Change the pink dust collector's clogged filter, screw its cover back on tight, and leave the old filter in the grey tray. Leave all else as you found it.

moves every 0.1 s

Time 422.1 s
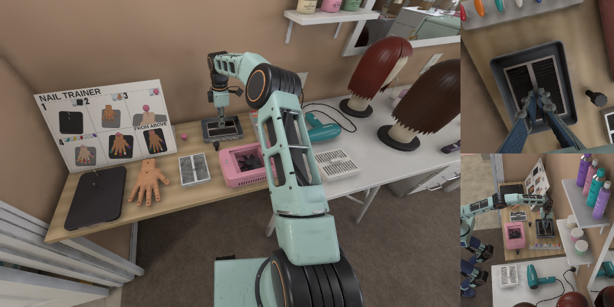C548 R490638420500600500519500402007e522551341

hold
hold
R500502500500500500529
hold
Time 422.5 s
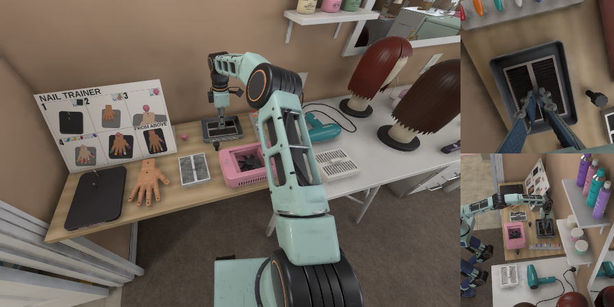C549 R490638420499600500519500402014e522551341

hold
R500499500
hold
hold
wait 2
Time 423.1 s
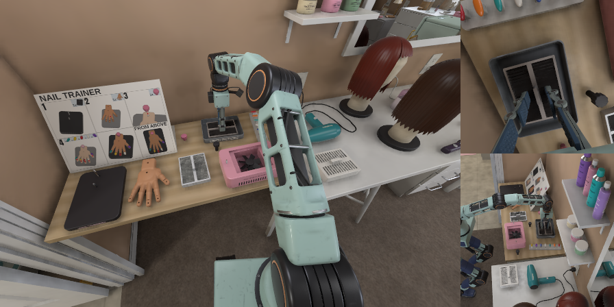C549 R490638420500600500519500402036e522551341

R500490499500503499500
R499481497500507499500
R494475488500514500500
R489477476500522500500e502471483
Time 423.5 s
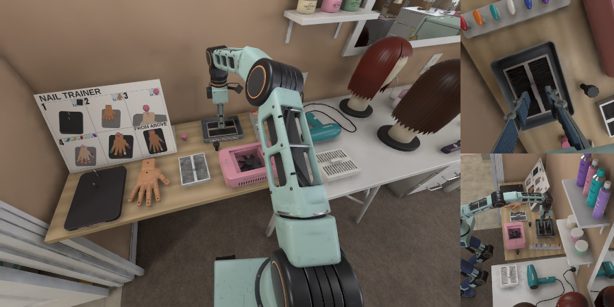C549 R489631418500600500507500400036e521546338

R484480464500526500500
R481486457499528500500
R479491454499528500500
R480495453499527499500
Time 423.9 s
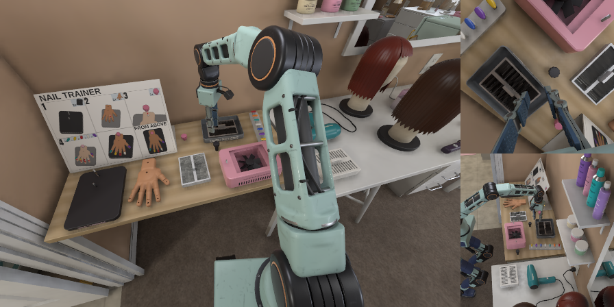C549 R481625401500600501467500406036e521530326

R480497453499527499500
R479500453499527500500
R479502453499527500500
R480504453499527500500
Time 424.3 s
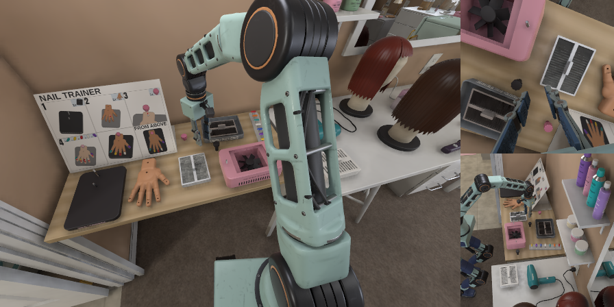C549 R472625380500600500432500427036e516519314

R480507455500527500500
R482510460500527500500
R487512470499528500500
R492512482499526500500
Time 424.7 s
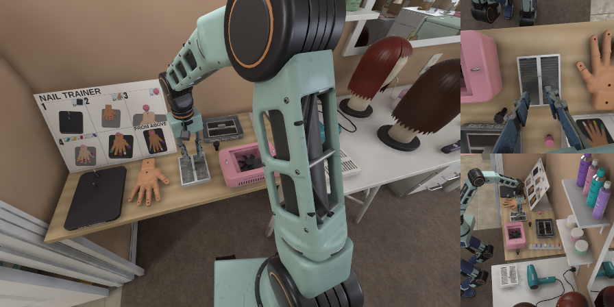C548 R464629364500600501408500460036e512514305

R497508492499516500500
hold
hold
hold
